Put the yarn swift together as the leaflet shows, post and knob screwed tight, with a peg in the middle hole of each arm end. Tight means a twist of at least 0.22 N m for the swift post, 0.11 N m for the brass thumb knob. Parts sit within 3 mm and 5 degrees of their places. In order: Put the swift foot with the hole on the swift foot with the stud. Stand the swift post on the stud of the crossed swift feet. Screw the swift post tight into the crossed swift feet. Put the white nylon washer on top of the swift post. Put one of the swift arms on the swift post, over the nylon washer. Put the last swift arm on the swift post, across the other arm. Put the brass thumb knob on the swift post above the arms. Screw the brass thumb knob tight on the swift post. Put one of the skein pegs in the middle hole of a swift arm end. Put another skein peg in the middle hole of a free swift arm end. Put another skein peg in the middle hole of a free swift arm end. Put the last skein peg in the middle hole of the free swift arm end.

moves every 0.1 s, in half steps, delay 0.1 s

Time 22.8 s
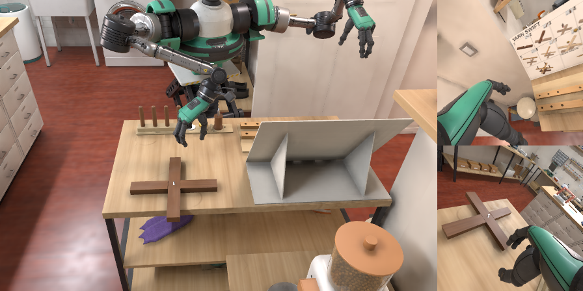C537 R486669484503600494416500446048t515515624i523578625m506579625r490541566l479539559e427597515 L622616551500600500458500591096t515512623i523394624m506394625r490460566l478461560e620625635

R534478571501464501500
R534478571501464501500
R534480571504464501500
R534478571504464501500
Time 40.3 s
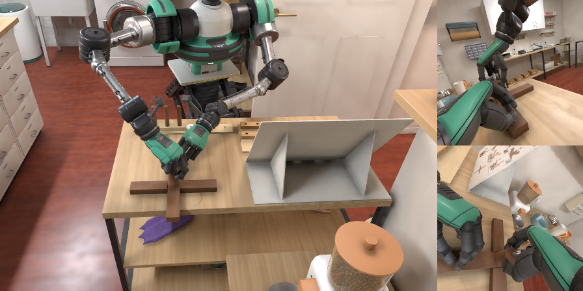C537 R472673446499600500584500445021t515529624i524565625m506567625r490540561l479539555e403608525 L472682470445578469511543590005t515463624i524443625m506443625r490460566l478461559e559652568

R501502499500572500500t503520493i499489497m500490496r500501497l500501498
R501502499500572500500t502517495i499490498m500491497l500501498e497506503
R501502499501574501500t502516495i499492498m500492497r500501498l500501498e504518496 Lt493519502
R501502499501586501500t502514496m500493498r500501498
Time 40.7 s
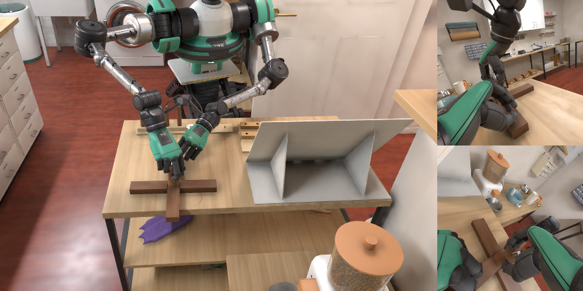C537 R473673446500600500550500413022t515529624i524565625m506567625r490541558l479540553e402606526 L472682470445578469511543590005t515463624i524443625m506443625r490460566l478461559e559653568

R501502499500598503500t502513497i498493498l500501499
R503502497500604503500r499501499
R503502497500606503500t502514496r499501499 Lt493518503
R501502499500606503500e586492460
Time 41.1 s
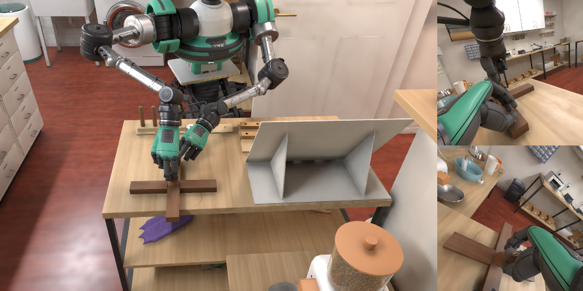C537 R473673446501600500473500404023t514528624i524565625m506567625r490542556l478541551e414607518 L472682470445578469511543590005t515463624i524443625m506443625r490460566l478461559e559653568

R501502499501606501500 Lt493518503
R501502499501606501500e601504467 Lt493518502
R501500499503606503500t503515496m500493497 Lt493518502
R501500499503604503500e607518481
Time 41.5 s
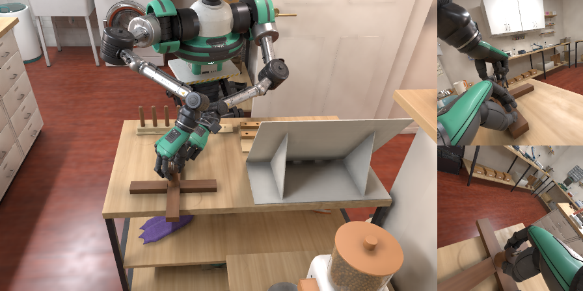C537 R473673445501600499418500443022t514528624i524565625m506567625r490543556l478542551e428606513 L472682470445578469511543590005t515463624i524443625m506443625r490460566l478461559e559653568

R503500500501602501500
R504500501501570501500t504516496i499492498m500492497 Lt493517502
R503500503503528500500
hold
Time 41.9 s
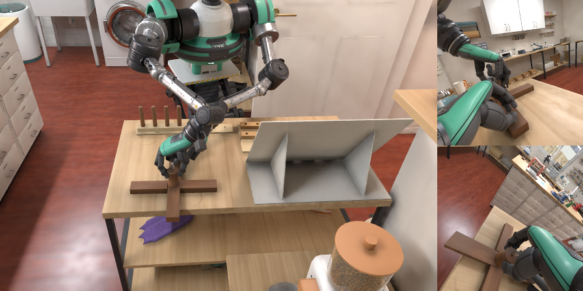C537 R473673445500600499400500508022t514529624i524565625m506567625r490543556l478542551e448611510 L472682470445578469511543590005t515463624i524443625m506443625r490460566l478461559e559653568

Rt503513496i498492498
Rt502509497i499495498m500494498
Rt501508498m500495498 Lt493516503
R503500500
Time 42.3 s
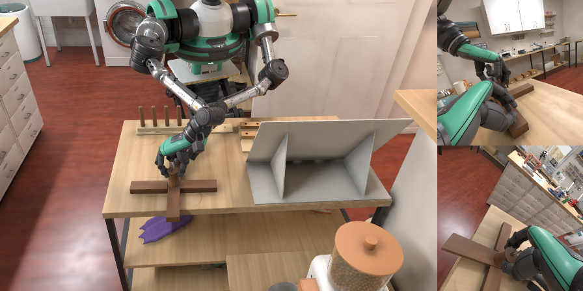C537 R473673445500600499400500510023t516529624i524566625m506567625r490543556l478542551e449612510 L472682470446578469511543590005t515463624i524443625m506443625r490460566l478461559e559653568

Rt502512497i498493498m499493497
Rt502514496i498492498m499492497
Rt502515496i498491498m500491497 Lt493516502
Rt502518494i499489497m500490496
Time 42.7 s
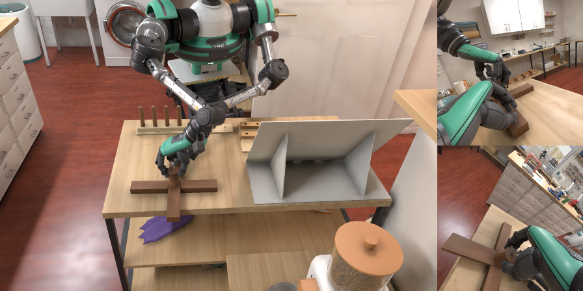C537 R473673445500600500400500510022t516529624i524565625m506567625r490543556l478542551e449612510 L472682470446578469511543590005t515463624i524443625m506443625r490460566l478461559e559653568

Rt502520494i498488497m500489496
Rt501512497i499493498m500493498
R503500500500496500500t500502500i499499500m500499500
R503500500500478500500t500499500i500501500m500501500
R503500500501438499500t500498500i500502500m500502500
R500502500501406499500t499498500i500501500e411466509 Lt493515502
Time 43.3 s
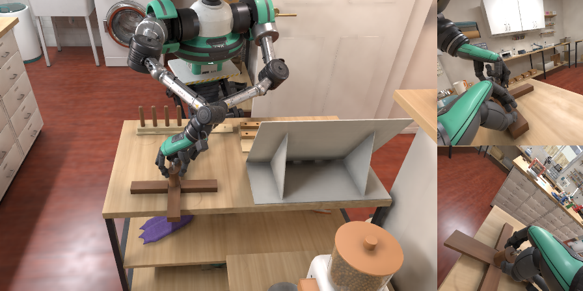C537 R474673445500600500400500496025t516528624i524568626m506569625r490543556l478542551e447611510 L472682470445578469511543590004t515463624i524443625m506443625r490460566l478461559e559653568

R499502501500396500500t500497500i499502500m500502500
R499502501501394499500t499494500i499505500m500505500r500499502l500499502
R499502501501394499500t499494500r500499504l500499503e402488530
R497502500500394497500m500502500r501497505l501497504
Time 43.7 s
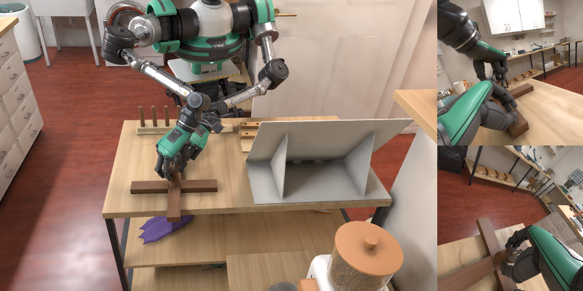C537 R474673446500600500432500426034t516523624i523572626m506573625r490542557l478541552e427606513 L472682470445578469511543590004t515462624i524443625m506443625r490460566l478461559e559653568

R497502500500394497500r500499506l501499505
R497500500500396497500t500499500r500500504e422512541
R497500500501402499500r500501503l500500503
R497502497501408499500r500500502
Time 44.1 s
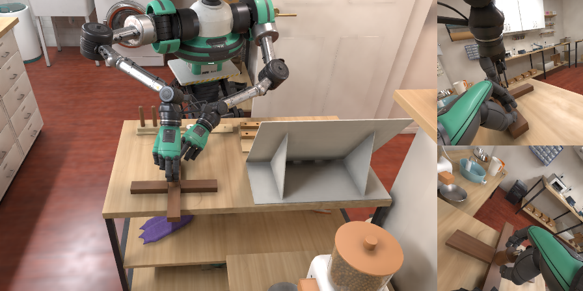C537 R474673447499600500505500400038t515521624i523573626m506574625r490541563l478539557e408606522 L472682470446578469511543590004t515462624i524443625m506443625r490460566l478461559e559653568

R496504496500414497500r500500502l500500502 Lt494516502
R496502496500420497500
R496500496500424497500r500500501
R497500494503426497500
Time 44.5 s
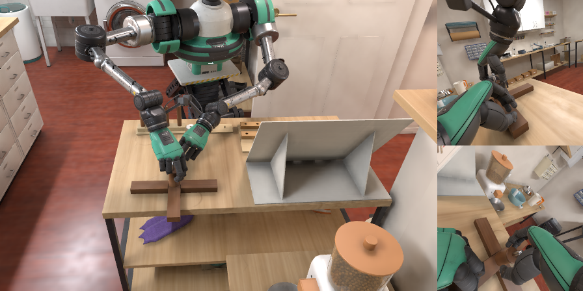C537 R473674447499600499569500428038t515520624i523573626m506574625r490541565l478539559e401610526 L472682470446578469511543590004t515463624i524443625m506443625r490460566l478461559e559653568

R497500494503426497500l501500500
R499500496501418499500e535530475
R499500496501406499500 Lt493515503
R499502499501400499500
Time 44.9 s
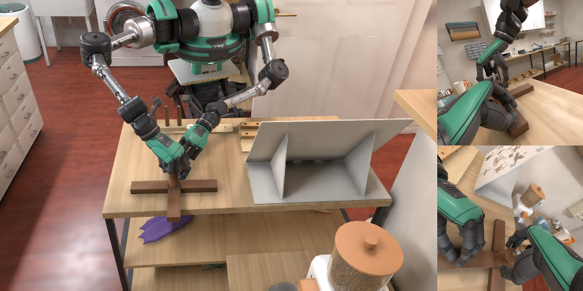C537 R472673446499600500598501482038t515520624i523573626m506574625r490541566l479539559e410616520 L472682470446578469511543590005t515463624i524443625m506443625r490460566l478461559e559653568

R500502497500406497500
R499502496501416499500 Lt494515502
R500502497501446501500
R501500499501480501500
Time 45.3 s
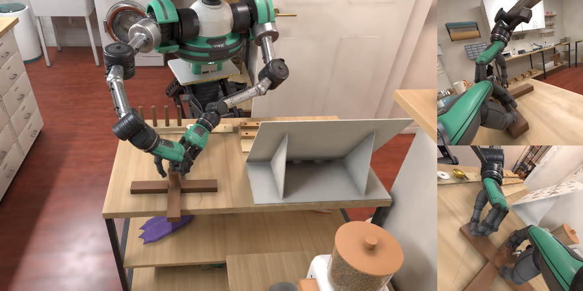C537 R473673446501600499593499537038t515520624i523573626m506574625r490541566l479539559e426619513 L472682470446578469511543590004t515462624i524443625m506443625r490460566l478461559e559653568

L500516500501500499500
L500516500
hold
R501502499
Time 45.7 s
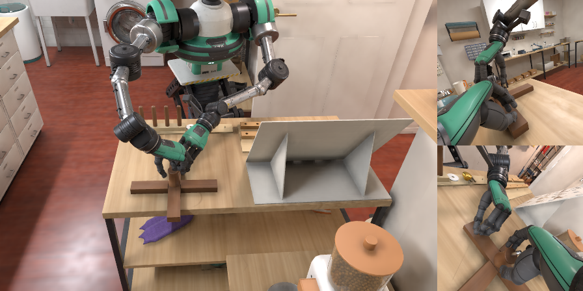C537 R472673446501600500591500541038t515520624i523573626m506574625r490541566l479539559e431619512 L472682470445578469511543590004t515462624i524443625m506443625r490460566l478461559e559653568

Rt500504500i500494500m500495500
R497502497
R496504496500504500500t500504500i500494500m500495500 Lt494516502
R500504497500508500500t500504500i500495500m500495500
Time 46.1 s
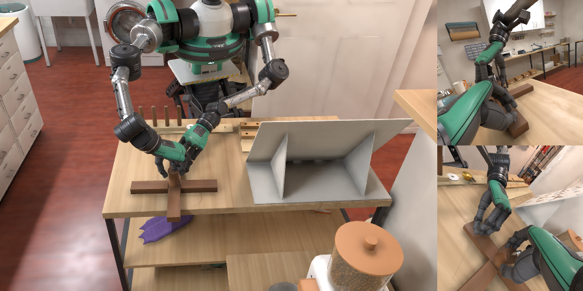C537 R472673446500600500592500540030t515524624i523568626m506569625r490541566l479539559e431619512 L472682470445578469511543590004t515462624i524443625m506443625r490460566l478461559e559653568

R499502499500510500500i500498500m500495500
R499500499500514500500t500503500
R499502499500530500500i500496499m500498499e451490514
R499502499501562501500t501513497i499490498m500493497r500500498l500500498
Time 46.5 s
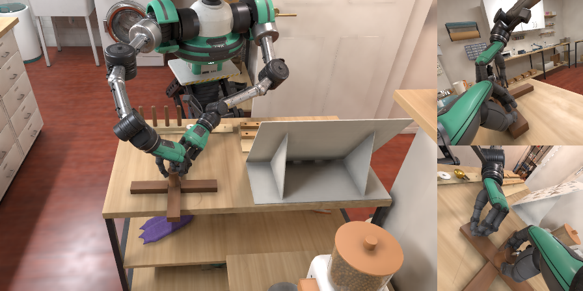C537 R473674446500600500595500531026t515526624i523567626m506566626r490541566l479539559e427619513 L472682470445578469511543590005t515463624i524443625m506443625r490460566l478461559e559653568

R497500500501588501500t502523493i498486496m500488495r500500497 Lt493515502
R497500500500598500500i498487496l501500497
R499500501497596500500t503519494i498489496m500490496r500500497
R501500501497588500500t503517495i499490497m500491497r500500497l501500498e448474536
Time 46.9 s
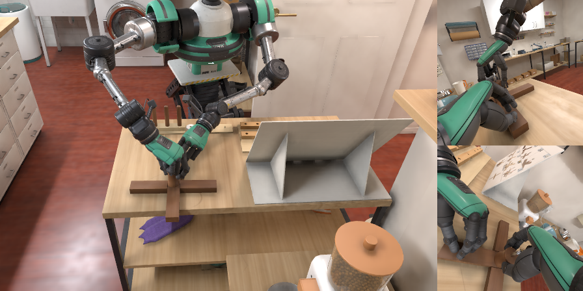C537 R472674446499600501595501468022t514528624i524564626m506566625r490541563l479539557e409616521 L472682470445578469511543590005t515463624i524443625m506443625r490460566l478461559e559653568

R503500500499582499500t503515496i499492497m499492497l500500498
R503500500500580500500t503513497i499492498m499493498r500500497l500500498
R501500501500578500500t503512497i498493498l500500498
R501500501499578501500t504511497m500494498r500501497l500501498
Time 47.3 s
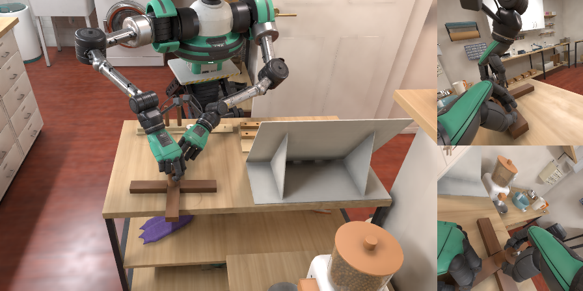C537 R473674446500600500559500419022t514527624i524564625m506566625r490540560l479539554e401612526 L472682470445578470511543590005t515463624i524443625m506443625r490460566l478461559e559652568

R503500500499586501500i499494498l500501498 Lt494514503
R503500500499596501500t504510497r500501498l500501498
R503500500499602501500i499493498r500501498
R504500499500606503500t503511497i498492498m500492497l500501499
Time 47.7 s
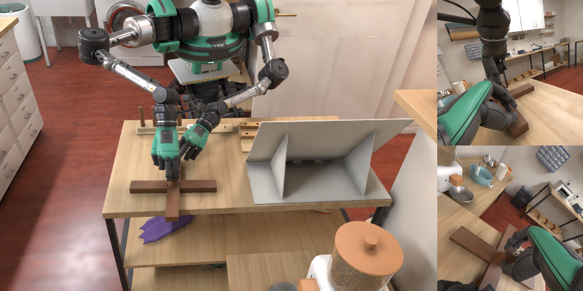C537 R473674446501600500496500400023t515528624i524565625m506567626r490541557l479541552e405611523 L472682471445578470511543590004t515463624i524443625m506443625r490460566l478461559e559652568

R504500499501606501500t502514496i498490497m500491496r499501499
R506498500501606501500t502516495i498489497m500490496r499501499
R506498500500606503500t502517495e601496464
R506498500500604503500i498489497r500501500
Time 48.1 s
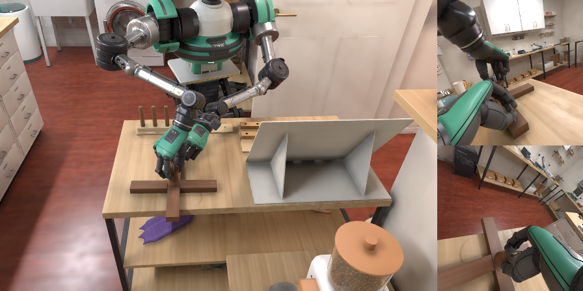C537 R473674446501600500426501433022t516528624i524565625m506566625r490542556l478541551e421612515 L472682470445578470511543590005t515463624i524443625m506443625r490460566l478461559e559652568

R504498499500604503500
R503498497501604501500
R503498500501578501500e585514496 Lt494514502
R504498501501536501500
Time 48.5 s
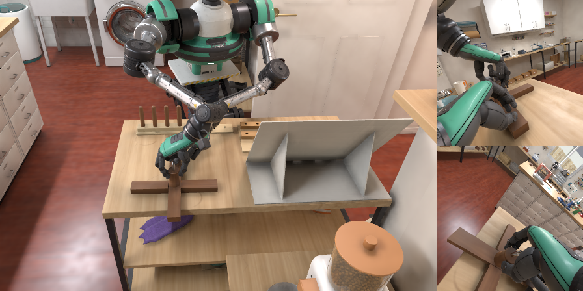C537 R473674445500600499400500501022t515528624i524565626m506566625r490543556l478542551e442614510 L472682470445578470511543590004t515463624i524443625m506443625r490460566l478461559e559653568

hold
Rt502516496m500491497 Lt495514502
Rt502515496i499490497
Rt501507499i499495499m500496499
R503498500500494500500t500500499i499500500m500500499
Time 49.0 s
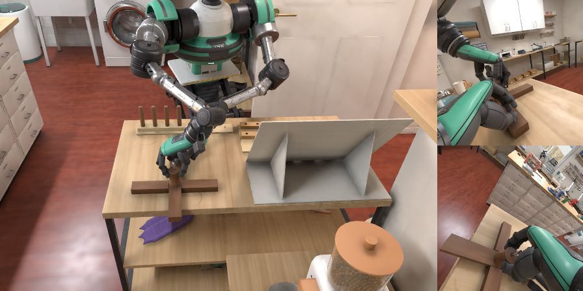C537 R474674445500600499400500510022t516528624i524565626m506566625r490543556l478542551e448615510 L472682470445578470511543590004t515463624i524443625m506443625r490460566l478461559e559653568

R504498499501466499500t500499500i499501500m500501500
R503500500501426499500t500498500i500501500m500501500
R501500501500400500500t500498500i500501500m500502500e403474512
R501500501500394500500t500497500i500502499m500502499
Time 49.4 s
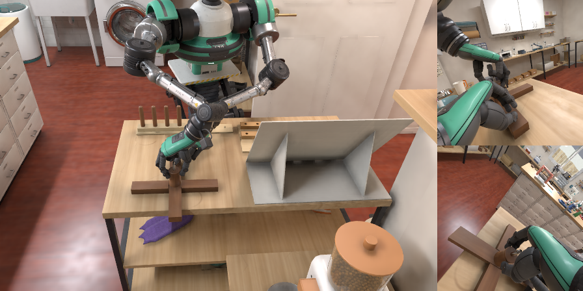C537 R474674446500600500402500482026t516527624i524568626m506569626r490543556l478542551e440613510 L472682470445578470511543590004t516463624i524443625m506443625r490460566l478461559e559653568

R501502501501394499500t499494500i500507499m500506499r500500503l501498502
R499502501501394499500r500499504l501498506e406492532
R497502500501394499500i500504500m500503500r500496505l500499504
R497502500501394499500r500498505l500499503 Lt495515502
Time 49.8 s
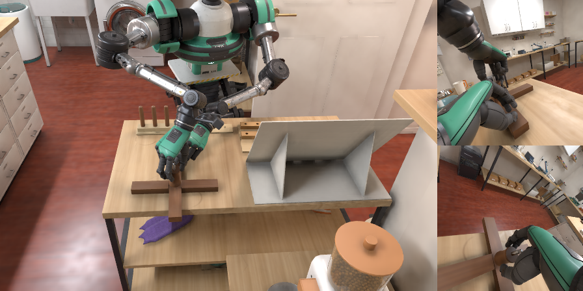C537 R474673446500600500454500411038t515521624i524574625m506574625r490542559l479539555e414610518 L472682470445578469511543590004t516462624i524443625m506443625r490460566l478461559e559653568

R497502500500396497500i500499500r500501504l500500502
R497500500500400497500m500499500r500501503e443508536
R496502499501408499500r500500502l501500502
R496502496503416497500
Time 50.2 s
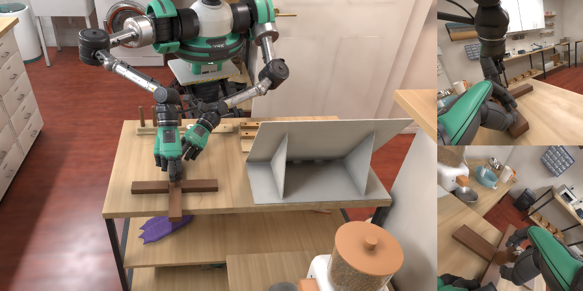C537 R474674447499600500521500402039t515520624i524574625m506574625r490541564l478539557e404611524 L472682470445578469511543590004t515463624i524443625m506443625r490460566l478461559e559653568

R497500494501422496500r500499501l500500502
R497500494500424497500r500500501
R497500494500424497500r500500501l500500501
R499500496503420497500
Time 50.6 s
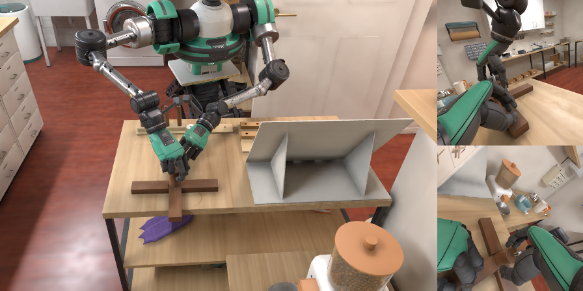C537 R474674447499600499573500432038t515520624i524574625m506574625r490540565l478539559e401613526 L472682470445578469511543590005t516463624i524443625m506443625r490460566l478461559e560653568

R499502496501412499500
R499502496501404499500 Lt495514502
R500502497501406499500
R500502497501412499500
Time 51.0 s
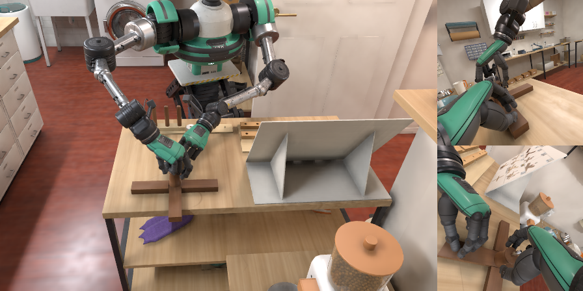C537 R473674446499600499600501490038t515520624i524574625m506574625r490540566l479539560e411618519 L472682470446578469511543590005t516463624i524443625m506443625r490460566l478461559e560653568

R499502499500426500500
R500502500501458501500
hold
hold
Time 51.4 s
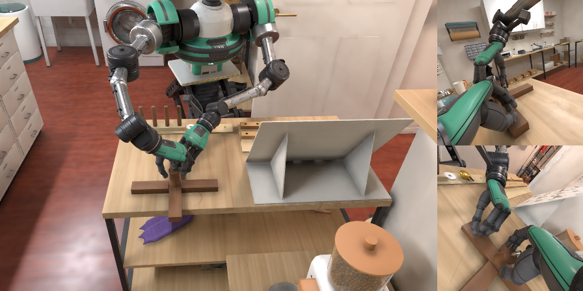C537 R473674446501600499591499540038t515520624i524574625m506574625r490540566l479539560e430620512 L472682470445578469511543590005t516463624i524443625m506443625r490460566l478461559e560653568

hold
R500500497500500500500
Ri500499500 Lt495513503
R499500499500502500500t500506500i500495500m500496500
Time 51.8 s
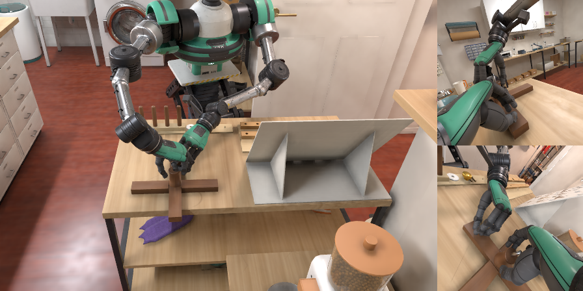C537 R473674446500600500591500541038t515520624i524574625m506574625r490540566l479539560e431620512 L472682470445578469511543590005t516463624i524443625m506443625r490460566l478461559e560653568

R496502496500504500500t500509500
R496502496500506500500t500505500i500495500m500496500
R499502499500508500500t500503500i500495500m500496500
R499500499500512500500t500502500m500496500
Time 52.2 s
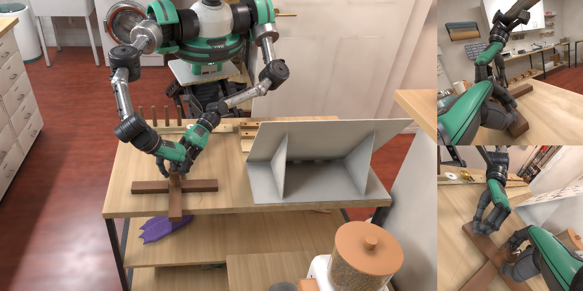C537 R473674446500600500592500539027t515527624i524569625m506570625r490540566l479539560e430620512 L472682471445578469511543590004t515462624i524443625m506443625r490460566l478461559e560653568

R499502499500516500500i500499500m500495500e477492503
R499502499501540501500t501508498i499495498m500496498r500500499
R499502499501572501500t502522493i498488496m500490496r500500497l500500497
R497502500500592500500t504532487i497483494m499486493l501500497
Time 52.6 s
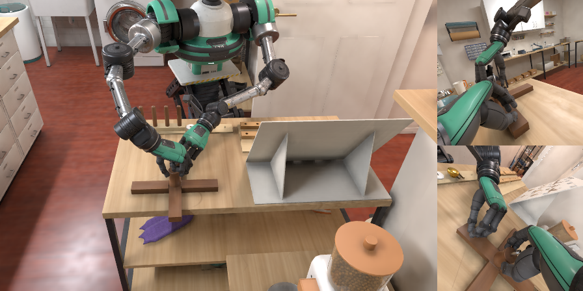C537 R473674446499600500598501522024t515527624i524567625m506567625r490540566l479539560e423619514 L472682470445578469511543590005t516463624i524443625m506443625r490460566l478461559e559653568

R497500500499596499500t504529488r500500497 Lt494514502
R500500500499592499500m500485494r500500497l501501497e434480539
R501500499499586499500t504527490i498484495m500486495
R501500499500582500500t503526490m500487495r500500497
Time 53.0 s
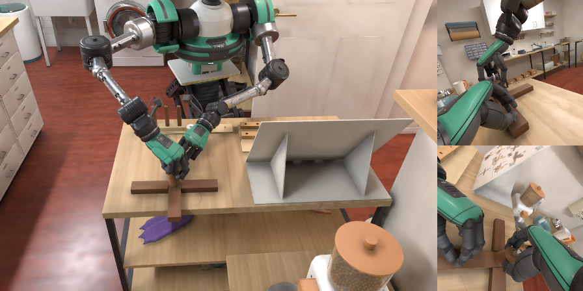C537 R473674446499600500590501455021t515530623i524566625m505567624r490540562l479539556e405616523 L472682471445578469511543590004t515462624i524443625m506443625r490460566l478461559e559653568

R500502500499578501500t503524491i498486496r500500497l500500498
R501502501499578501500t503521493i498488497m500489496l500500498 Lt495515502
R501502499500582500500t503518495i498489498m500490497r500501497l500500498
R501502499501592501500t503516495i498490497m500491497l500501498
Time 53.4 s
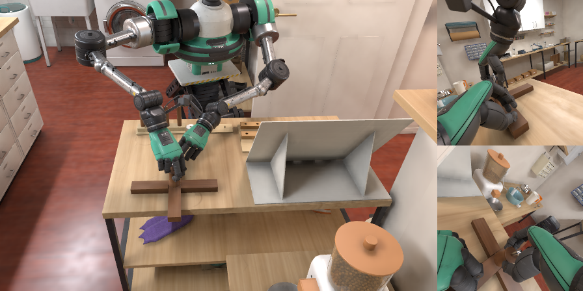C537 R473674446500600500542500409022t514530623i524566625m506567625r490540558l479540553e401613526 L472682470445578469511543590004t515463624i524443625m506443625r490460566l478461559e560653568

R503502500500602503500t503515495i498491497m500492497
R503502500500606503500t502513497i499492498m500493498r499501499
R503502500500604503500l500501499
R503500500500604503500t503517495i498489497m500491497r499502499
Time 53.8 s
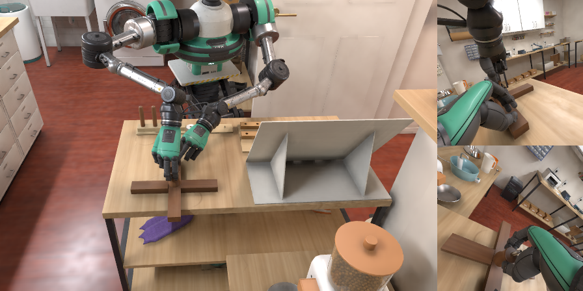C537 R474674446501600500478500402022t515529624i524566625m506567625r490541557l478541551e409613520 L472682470445578469511543590005t516463624i524443625m506443625r490460566l478461559e560653568

R503502500503606503500i498490497e598496461
R503502500503606503500t503516495
R503500500501606501500t503515496m500492497
R503500500501604501500t503514496i498491498e606514482
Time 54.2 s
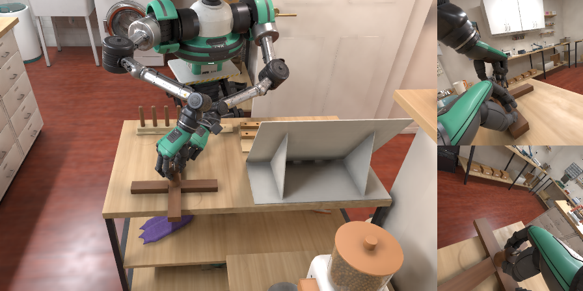C537 R474674446501600499416500446022t515529624i524566625m506567625r490543556l478542551e428613512 L472682470445578469511543590005t516463624i524443625m506443625r490460566l478461559e559653568

R503500500503598503500 Lt494514502
R504500501503562500500
R503500503503522500500
Rt502513496i499491497m500493497 Lt494513502
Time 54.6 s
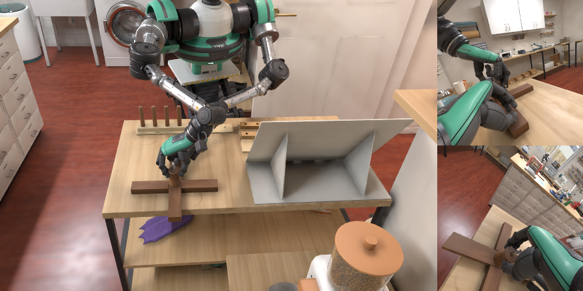C537 R474674445500600499400500509022t515529624i524566626m506567625r490543556l478542551e447617510 L472682470445578470511543590005t516463624i524443625m506443625r490460566l478461559e559653568

hold
Rt501509497i499494498m500495498
R501500499500496500500t500503500i499498500m500498500
R503500497500486500500t500499500i499501500m500501500
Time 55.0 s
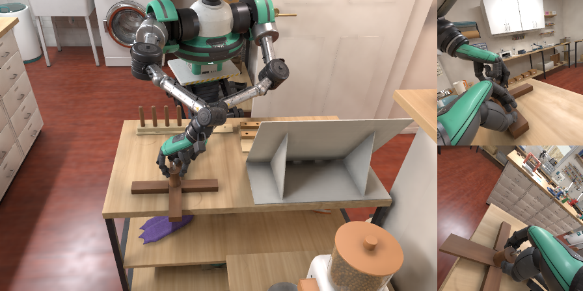C537 R474674446500600499400500509023t516528624i524566626m506567625r490543556l478542551e448617510 L472682470445578470511543590005t515463624i524443625m506443625r490460566l478461559e559653568

R501500499501450499500t500499500i500501500m500501500 Lt495513503
R501502499501414499500t500498500i500502500m500502500
R500502500501396499500t500497500i500502500m500502500e397476515
R500502503501394499500t500494500i500506500m500505500r500499501l500499501
